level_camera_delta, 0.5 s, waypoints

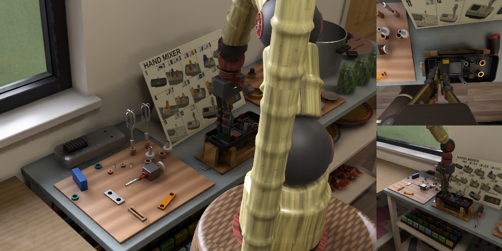R 156 908 1392, 0 100 0, 71 0 71, 3. Base. Camera 1038, 2 55 84, 100 -5 0

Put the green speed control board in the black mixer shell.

R500514500500501500498 B500500500
